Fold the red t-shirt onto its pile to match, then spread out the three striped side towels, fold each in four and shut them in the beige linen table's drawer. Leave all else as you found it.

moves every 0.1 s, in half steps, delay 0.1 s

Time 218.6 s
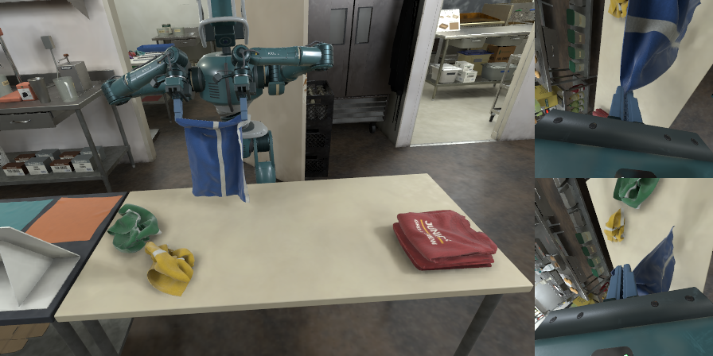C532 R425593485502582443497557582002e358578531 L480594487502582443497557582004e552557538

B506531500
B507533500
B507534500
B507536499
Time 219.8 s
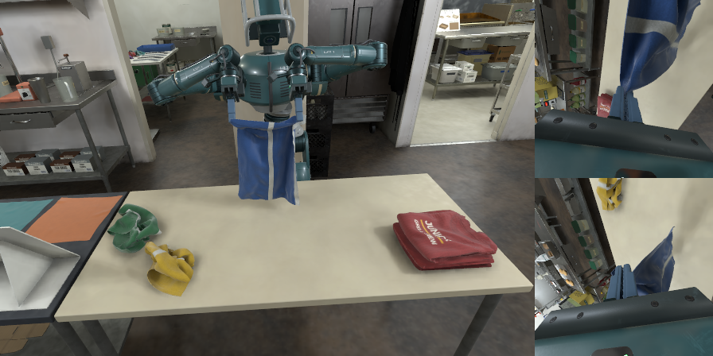C532 R474593477502582443498557582002e406578523 L529594479502582443497557582004e600557530

B508539500
B508538500
B508537500
B508536500
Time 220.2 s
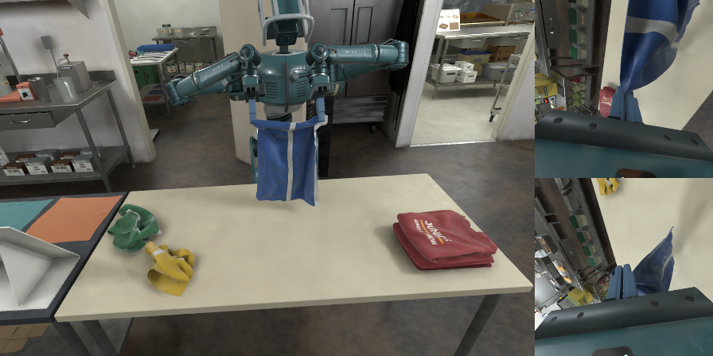C532 R489593474502582443498557582002e423578520 L544594476502582443497557582004e616557527

B507534500
B506532500
B506531500
B506529499
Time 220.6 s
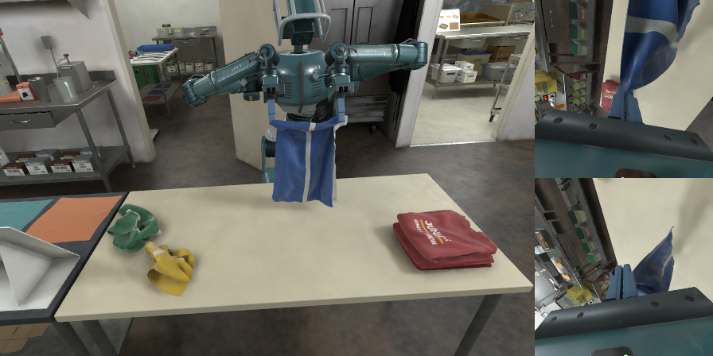C532 R505593471502582443498557582002e437578518 L560594474502582443497557582004e631557525

B506527499
B505524500
B504521500
B504519500
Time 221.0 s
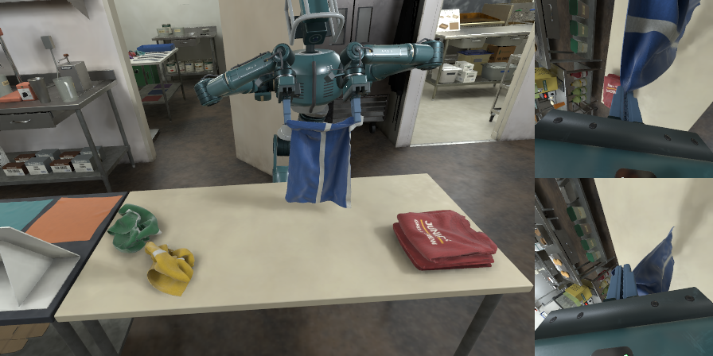C532 R516593470501582443498557582002e448578516 L571594472502582443497557582004e641557523

B503516500
B503513500
B502510500
B502508500
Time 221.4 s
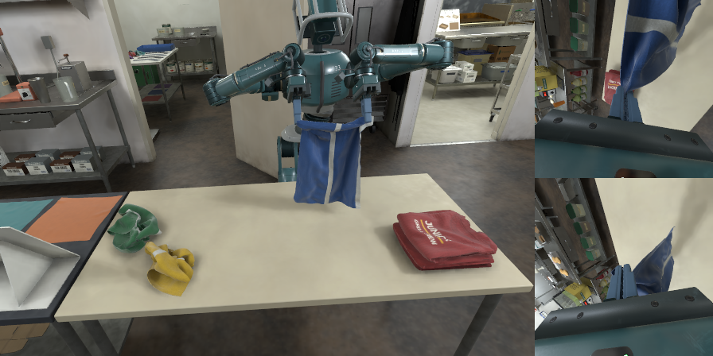C532 R521593469501582443498557582002e453578515 L576594471502582443497557582004e647557522

hold
B500502500
hold
hold
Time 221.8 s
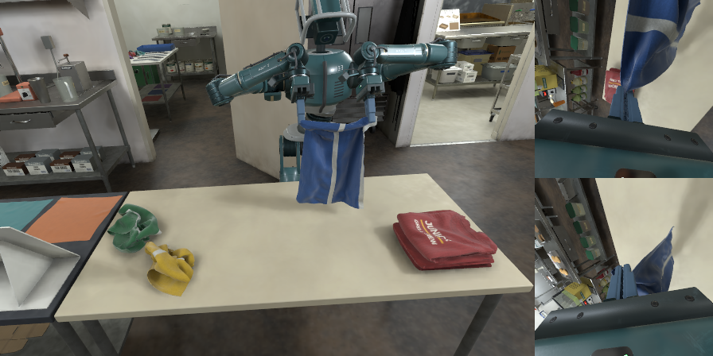C532 R523593468502582443498557582002e455578515 L578594470502582443497557582004e648557522

hold
hold
hold
hold
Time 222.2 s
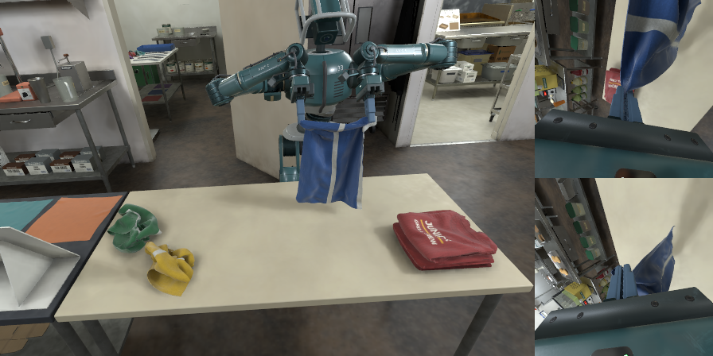C532 R523593468502582443498557582002e455578515 L578594470502582443497557582004e648557522

R504500486498500500500 L504500486498500500500
R508500469 L508500469
R514502451496500500500 L514502451496500500500
R518502438494498499500 L518502438494500499500
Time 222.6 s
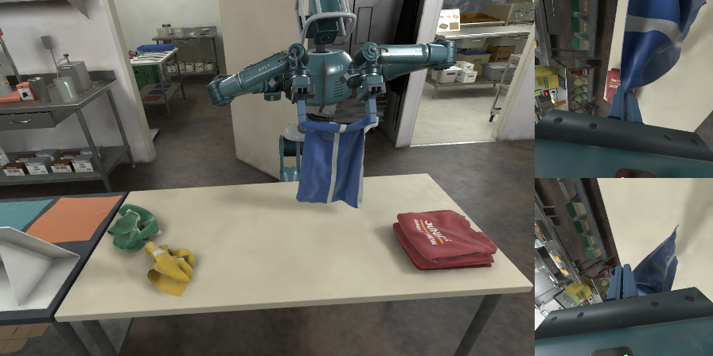C532 R525593462502581442498558581002e457578514 L580594465502581442497558581004e648558521

R518502432494498499500 L518500434492500501500
R517504432492500499500 L517500432
R515506431492500501500 L515500431494500499500
R513506431494500501500 L511500431494500499500e483504490
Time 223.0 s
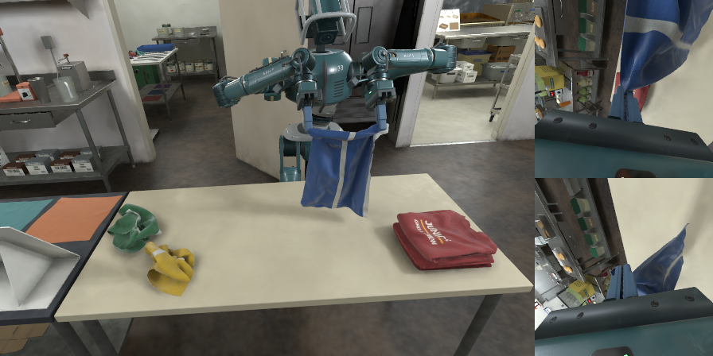C532 R528594450502579439498561579002e463579510 L583594452502579439497561579004e647561519

R509506431494500499500 L508502433494500499500
R507508430494498499500 L506502432494500499500
R504514432494498499500 L504510434494500499500
R502520434494500499500 L502516434494500501500
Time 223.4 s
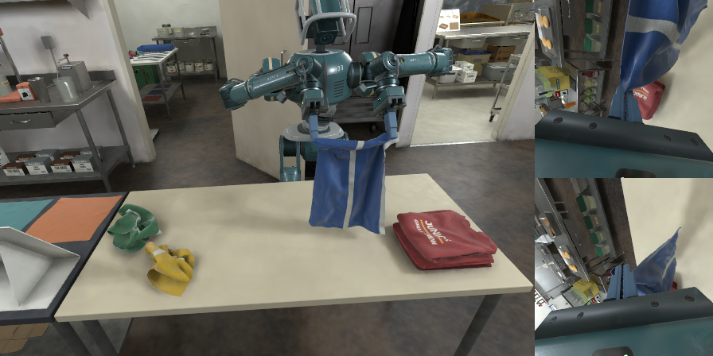C532 R530596435502577436497564577002e470580508 L585595437503577436497564577004e642563516

R502526436 L502526436494500501500
R501532442496500500500 L501532442
R501542456496500500500e513512496 L501544458496500500500
R501548476496500500500 L501550478
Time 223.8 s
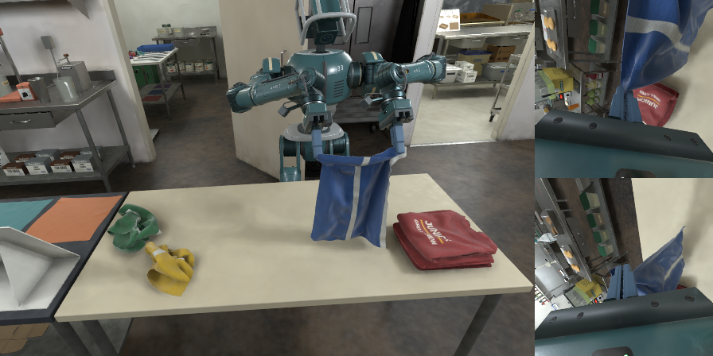C532 R530603421503575434497566575002e475582506 L585602423502575434497566575004e636568512

R501548512 L501548512
R499546542 L499546542
R497542554 L497542554
R497544554 L497542554
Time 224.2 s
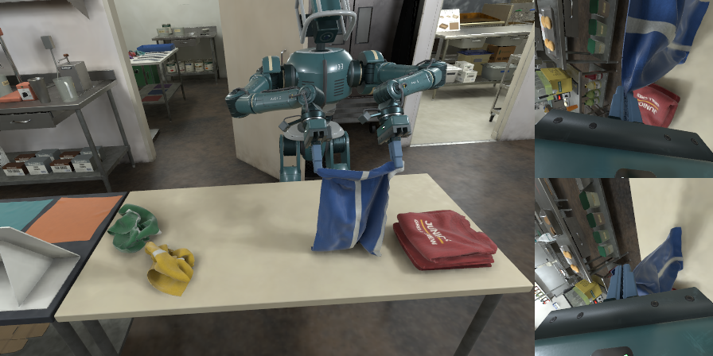C532 R530612426503574433497567574002e469588508 L585611428503574433497567574004e641572513

R498548552502500500500 L498546552
R498550550 L498548552502500500500e523510511
R498548550502500500500e474522513 L500548550e521508511
R498548550504500500500 L498546550504500500500
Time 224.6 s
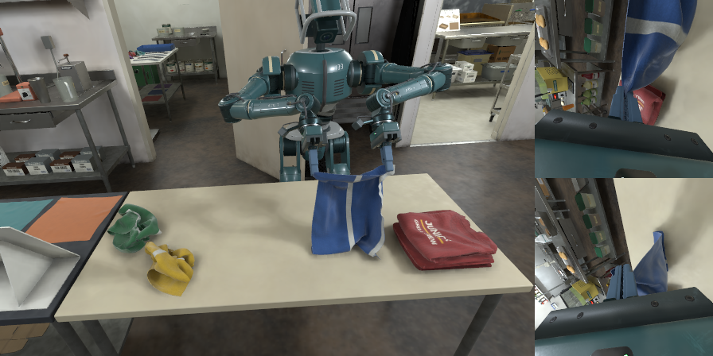C532 R530623438503575433497567574002e463594511 L584622440503574433497567574004e647574516

R498546550504500500500 L498548550
R500550550504500500500 L498550550504500500500
R498550550504500500500 L500548552
R498548552504500500500 L498546552504500500500
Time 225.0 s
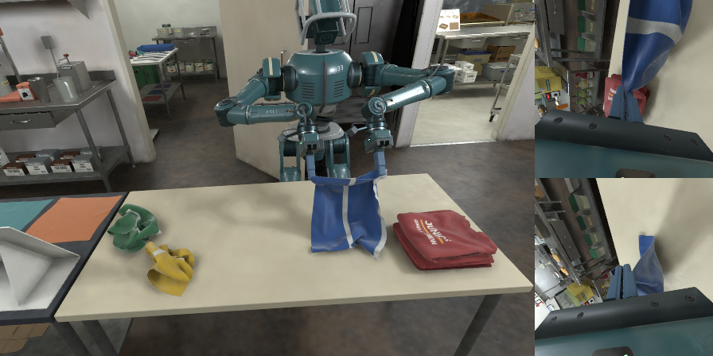C532 R529632448502576435497565576002e459598514 L584631450502576435497565576004e650579517

R498546552504500500500 L498546552504500499500
R498546552504500500500 L497546554504500499500
R497546554506500499500 L497546554506500501500
R497546554506500499500 L499544554506500501500e504516502
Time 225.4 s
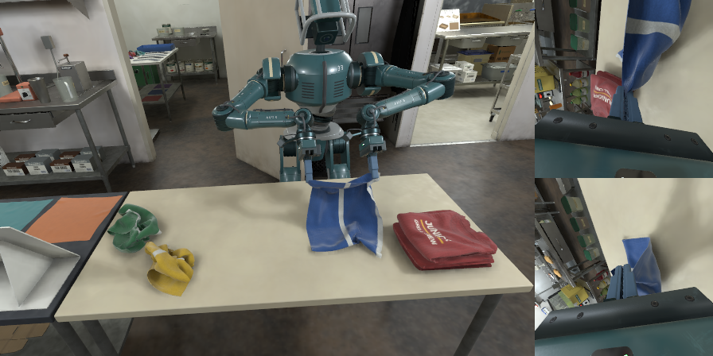C532 R529643461502578438497562578002e455604517 L584642463502578438497562578004e652583518

R499546554506500501500 L499544554506500501500e504512500
R499546554506500501500 L497544554506500501500e502518502
R499544554506500501500 L499544556506500501500
R497544556506500501500 L499544556506500501500
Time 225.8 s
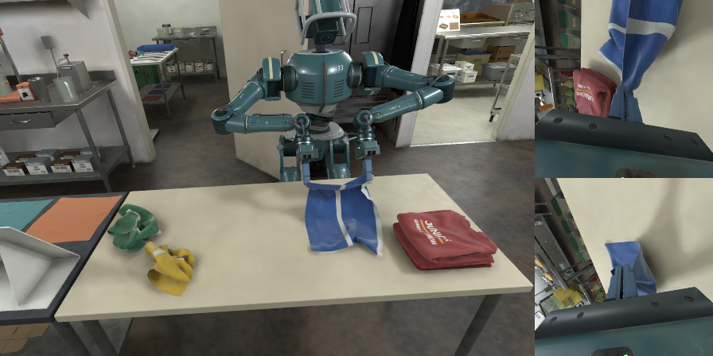C532 R528653472502581441497559581002e453608520 L583652475502581441497559581004e653587519

R497544556506500501500 L497544556506500499500
R497544556506500501500e492516513 L497544556506500499500
R497544554506500501500 L497544556506500501500
R497544554508500501500 L499544556508500501500
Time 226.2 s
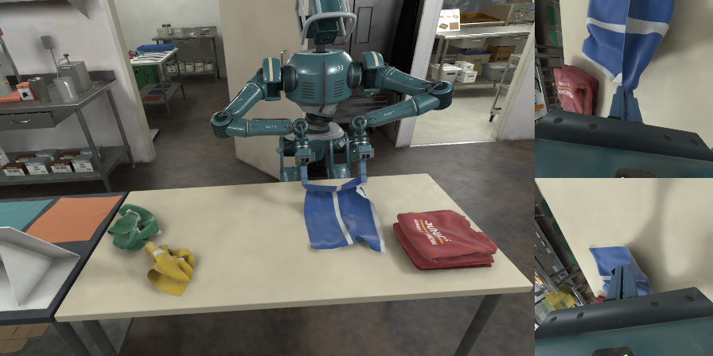C532 R528661483502583444497556583002e452612523 L583660485502583444497556583004e653593519

R499544556508500501500 L497542556508500501500
R499542558508500499500 L497542556508500499500
R499542558508500499500 L497542558508500499500
R497538556508500501500 L497538558508500501500e492526501
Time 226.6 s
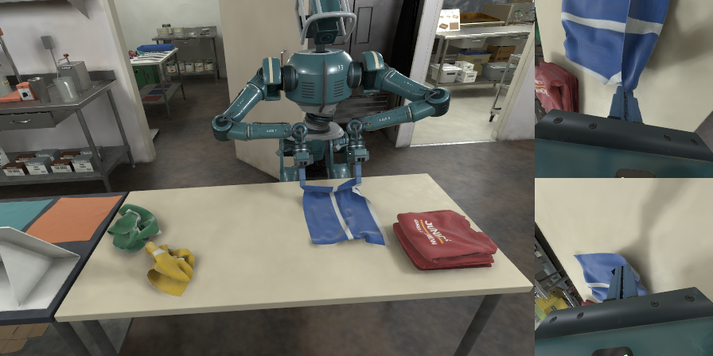C532 R527671495502586449497551586002e451618527 L582670497502586449497551586004e652600520

R498530548508500501500 L498530548508500501500
R500522536506500501500 L500520534506500501500
R500512518504500500500 L500510518
hold
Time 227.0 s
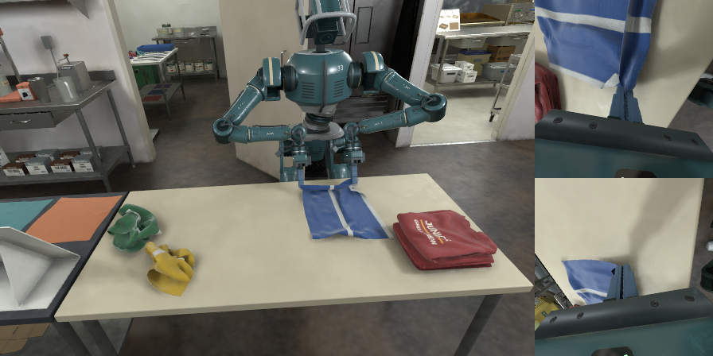C532 R527676505501588453497547588002e451621529 L582675506502588453497547588004e651604520

R500500500
L500500500
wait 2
R499504508496500500500 L499504508498500500500
R498506514494500499512 L500506514494500499510
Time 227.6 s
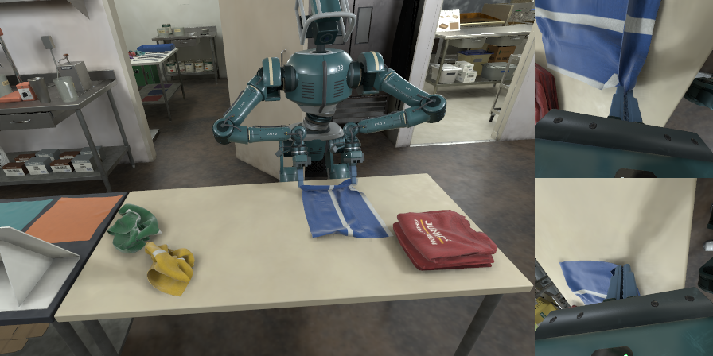C532 R527677505502588453497547588002e451622529 L582675507502588453496547588004e651604520

R498504514 L500504514496500500500
R499502510504500500523 L501502510502500500521
R498500514510500501500 L500502514510500499500
R496500520516500500510 L501500522516500500508
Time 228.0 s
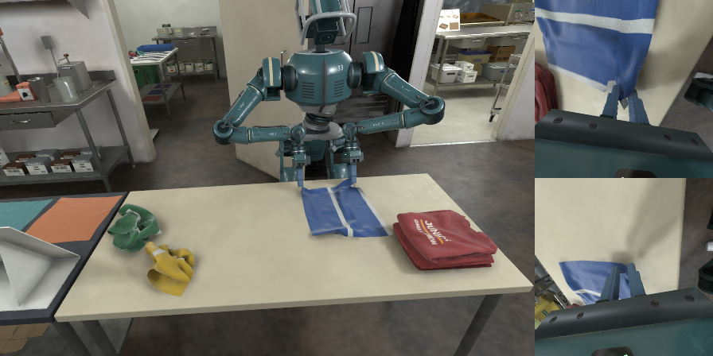C532 R527677508502589454497546589026e451622530 L582676510502589454497547588025e650606520

R492500529522500501500e492486497 L505498529522500501500
R490498535524500501500 L508498533526500501500
R487494537526500501500 L509496537526500501500
R485490536526500501503 L513490538526500501504
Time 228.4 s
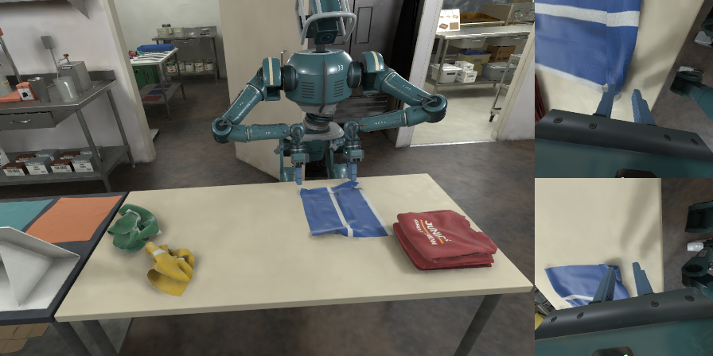C532 R525677514501594467497533594031e449619530 L583676516501595468496532595030e654603522

R479482526524500501500 L519482527524500501500
R472476513520500500503 L527476513520500500503
R471472503514500500500 L530470504514500500500e532462516
R472470499510500501503 L530468502510500499503
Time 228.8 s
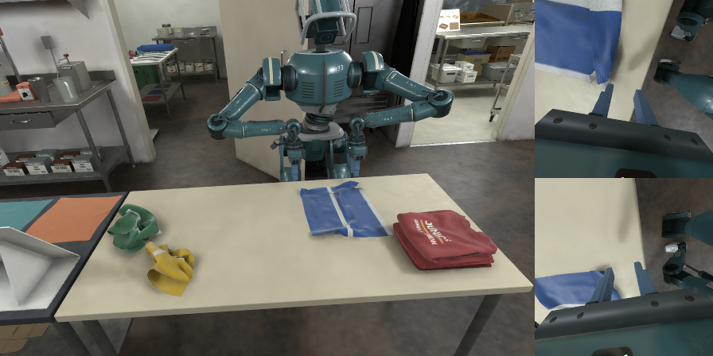C532 R520673519501599483496517598037e444614532 L588672521501599483496517598037e660597525

R470466496508500501500 L530468500508500501500
R470466496508500501503 L529468497508500501503
R472466495506500501500 L529466497
R472466495504500500503 L529466497504500499503
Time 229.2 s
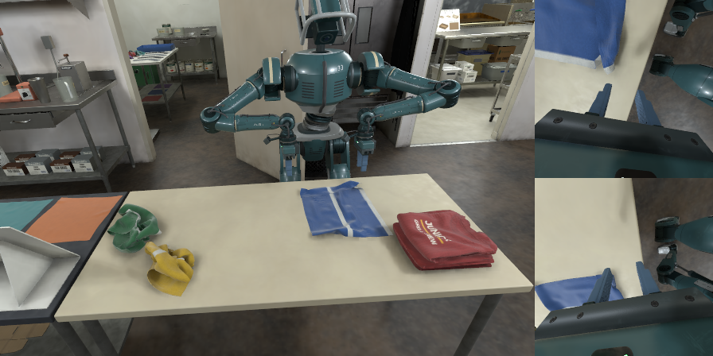C532 R513665518501599489496511599043e438608535 L595664521500599489496511599043e667591530

R473466493 L529466495504500499500
R473466493502500500503 L527466493502500500503
R475466491502500500500 L527466493502500500500
R475468493502500500500 L525468493
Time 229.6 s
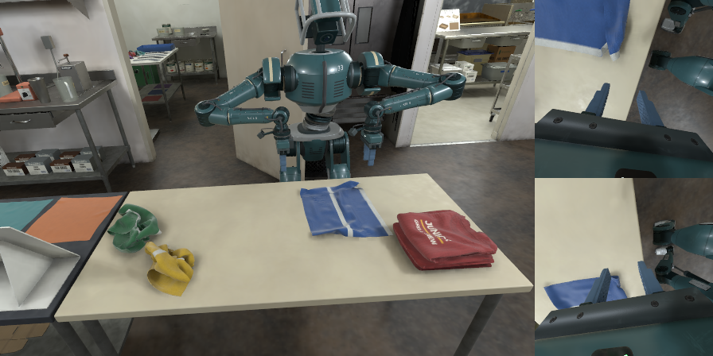C532 R508658517501600491496509600049e434602539 L600657520500600491496509600049e673586537

R479474493 L521472493
R485482494 L515480496
R492490497 L508490497
R498496498
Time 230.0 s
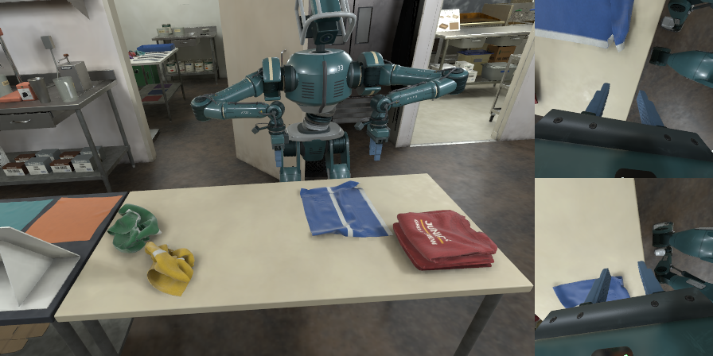C532 R504653515501600491496509600049e431599541 L604652519500600491497509600049e676584540

hold
hold
R511506493502500500497 L489506493502500500497
R522512485504500500489 L476512483504500500500
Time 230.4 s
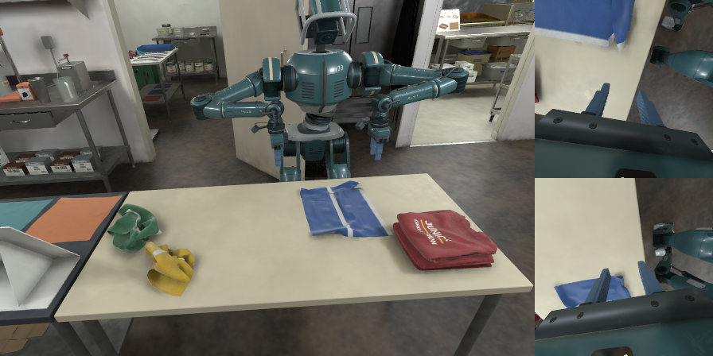C532 R504653515501600491496509600049e432600540 L604652519500600491496509600048e675584539

R535520476506500501500 L463522473506500499491
R546524469508500501491 L454528466506500499484
R551528466508500501500 L450532466506500501500e446512445
R552532468506500501493 L452536466506500501494e450510451
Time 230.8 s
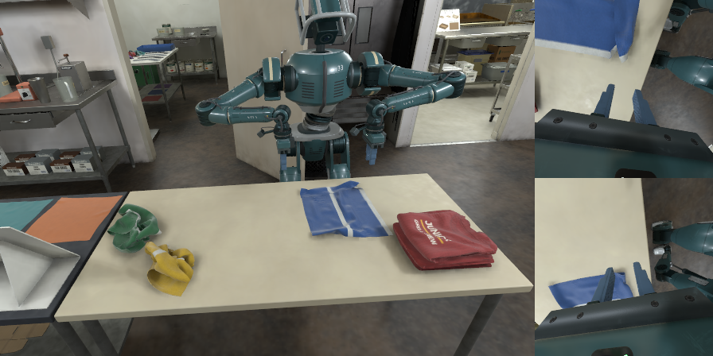C532 R513657509500600497496503600030e441605530 L595657513501600496497504600030e665587528

R552536470504500500500 L456538468506500501500e455520460
R552538470502500498495e549520464 L457538473504500500495e456524466
R550540472502500498500 L461540475
R548540472500500500497 L463540477500500500496
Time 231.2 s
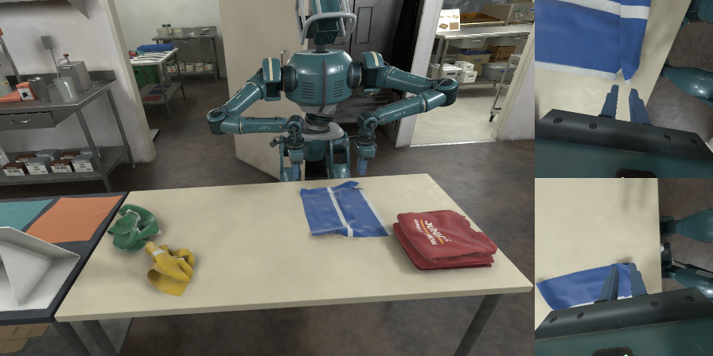C532 R525666502500600500496500600018e452610522 L585666505501600500497500600019e655591520

R549544476 L466542480
R547546478 L470542482
R536538482 L477536487
R524528489 L485526492
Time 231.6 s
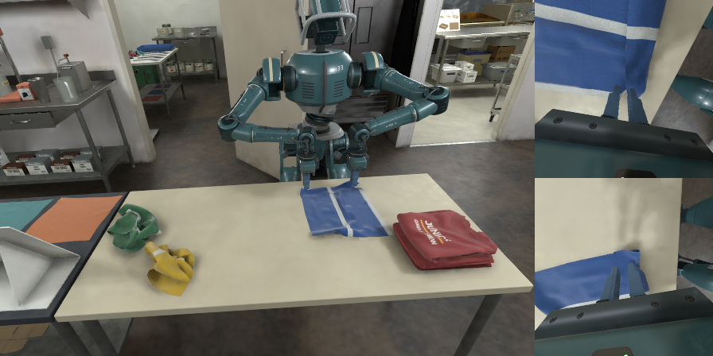C532 R535676497500600500496500600015e462615517 L579675502501600500496500600015e648597516

R513516496 L492514497
hold
hold
hold
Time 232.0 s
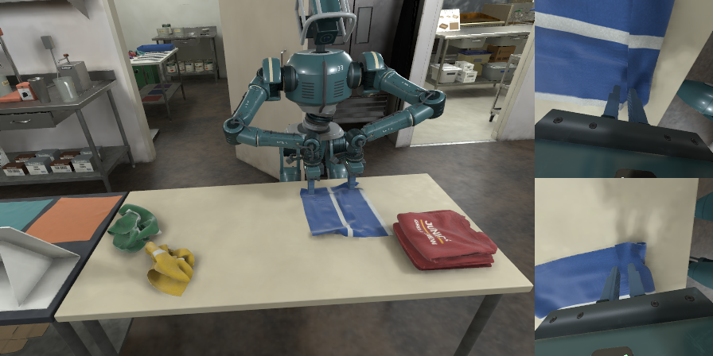C532 R536678497500600500496500600015e464616517 L578677501501600500496500600015e646598516

hold
R500506498 L500506500
R499514496 L500514502500500502500
R499518494 L501518504
R501518494 L501518504
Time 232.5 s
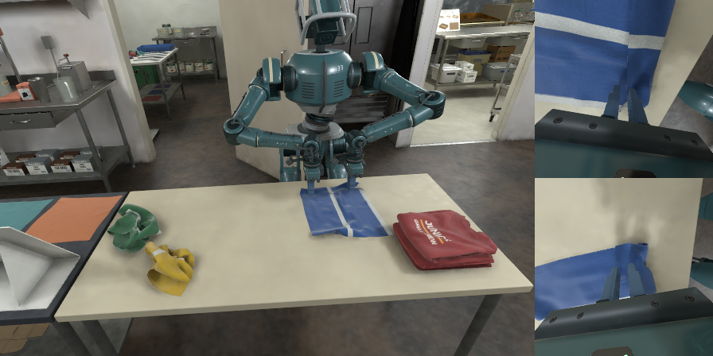C532 R536680496500600500496500600015e464617518 L578679502500600500496500600015e647600516

hold
R500504500 L500504502
hold
L500500500500498500500
hold
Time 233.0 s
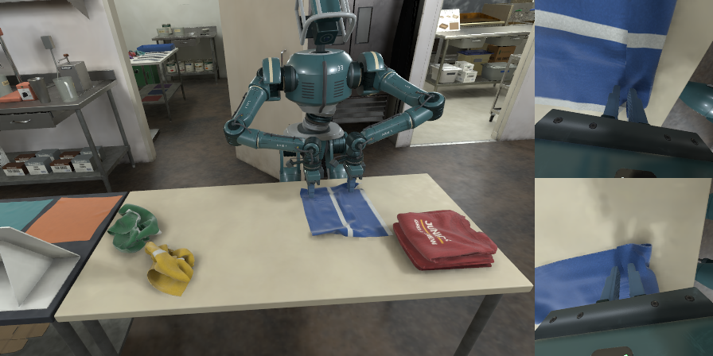C532 R536681496500600500496500600015e464618518 L578680502500600500496500600015e647600517

hold
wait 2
R500502500 L500502500
R500504500 L500504500
R500506500 L500504500
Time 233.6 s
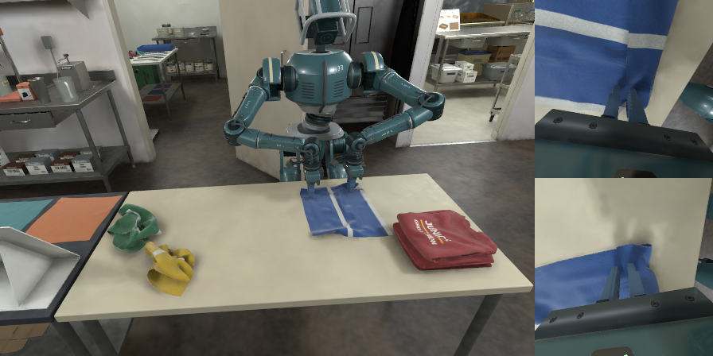C532 R536682496500600500496500600015e464618518 L578681502500600500496500600015e647601517

L500504500
R500504502500500500506 L500504502500500500507
R500504504 L500504504
R499504506500500500508 L499504508500500500511
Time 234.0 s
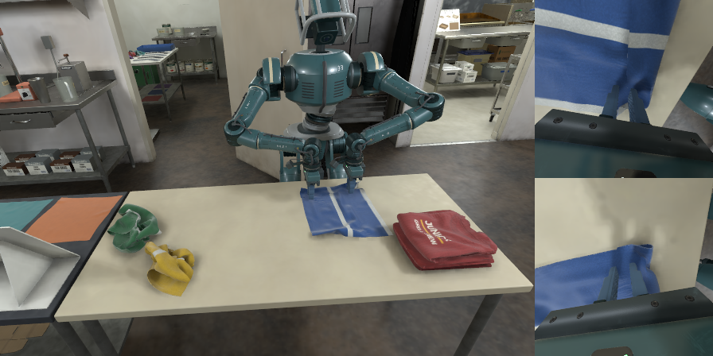C532 R536683496500600500496500600025e464618518 L578682502500600500496500600026e646601517

R499504508 L501504510
R499504510500500500508 L501504510500500500508
R499504510 L501504508
R499504510500500500508 L501504510500500500508
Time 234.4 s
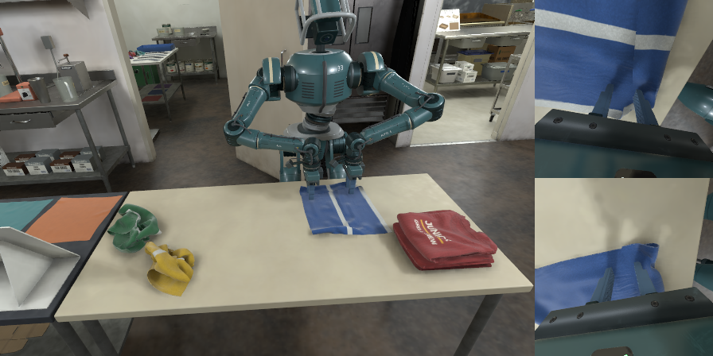C532 R536683498500600500496500600040e464619518 L578682504500600500496500600041e647601517

R499504510 L501504510
R499504510500500500508 L501504510500500500508
R499504510 L501504510
R499504510500500500508 L501504510500500500508
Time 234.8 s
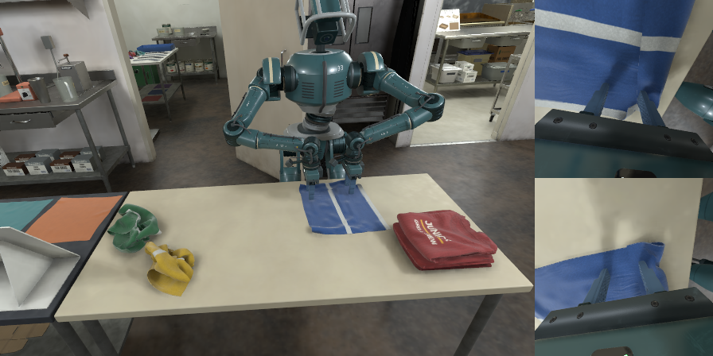C532 R536683500500600500496500600056e463619519 L578682506499600500496500600056e647602517

R499504510 L499504510
R499504510500500500509 L499504510500500500508
R499504512 L501504510
R499504512500500500508 L501502510500500500508
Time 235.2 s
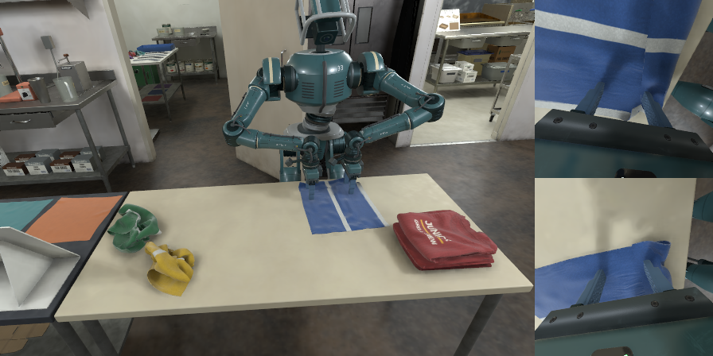C532 R536683502500600500496500600068e463619519 L577682508499600500496500600067e647602517

R499502510 L501502510
R499504508 L501504508
R499504506
L500504502
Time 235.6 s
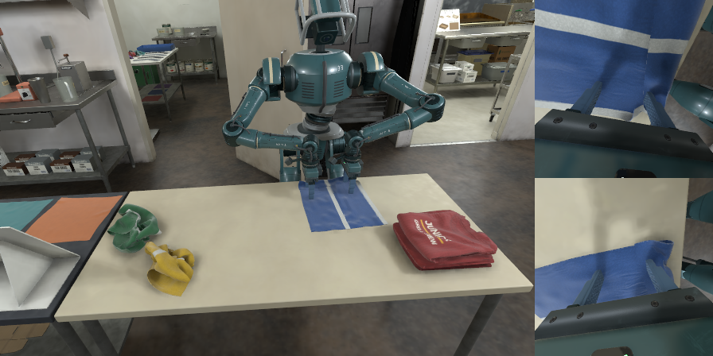C532 R536683503500600500496500600075e462620520 L577682509499600500496500600075e648602518

hold
hold
R500488500 L500488500498500498503
R500472500500500502500 L500474500498496498510
R500462496 L496466501498488500500
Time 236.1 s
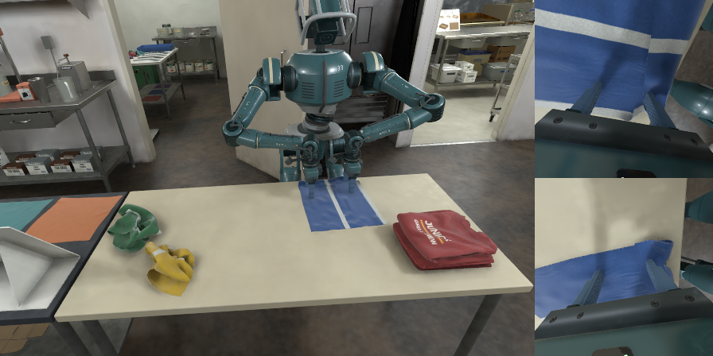C532 R536681503500600500496500600075e462619519 L577680510500600500495500600081e648601517

R503462490500498500500 L494468503500478500503
R504474480500494500500 L487478504500470500500
R507488473500492500500 L483488506500466500503
R508494467500490500500 L479494507500466500500
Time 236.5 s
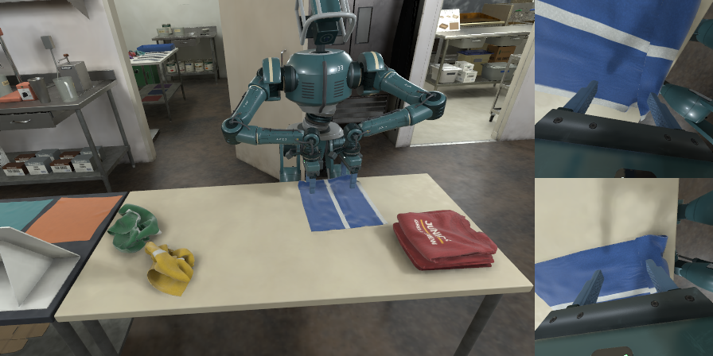C532 R536674501500600500493500600075e464616517 L575674511500600500478500597090e647600517

R510496465500490500500 L477496507500466500500
R511498463500490500500 L477498509500466500500
R511498463500488500500 L479498509500466500504e477504491
R512496465500488500500 L479498509500464500500
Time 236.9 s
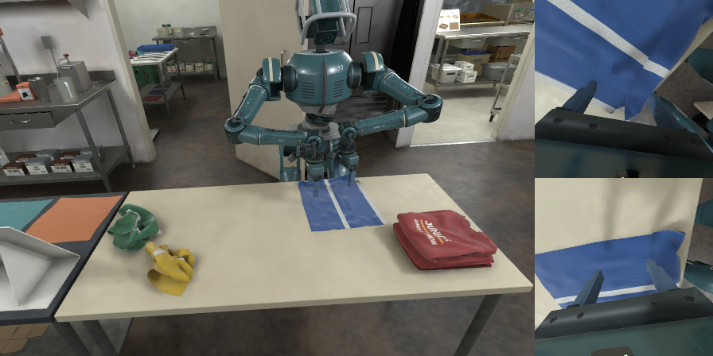C532 R539674492500600501484499599075e467614515 L570674513500600500451500587094e643602515

R512498465498488500500 L479498507500464500500
R513498463498488500500 L479498507500466500500
R513498463500486500500 L479500507500466500503
R514498465500486500500 L481500510500466500500
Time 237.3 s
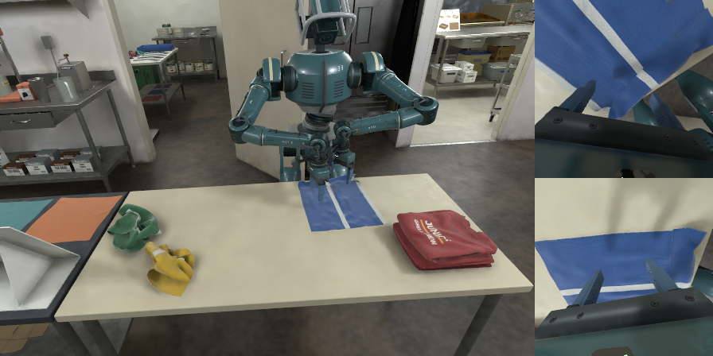C532 R542673484500600500475499597075e472613512 L566673514501600500430500571097e639605514

R514500467500486500500 L483500508500466500500
R516500468498484500500 L483500508500466500500
R516500470498484500500 L485500506500464500505
R518502472500484500500 L487500504500464500500
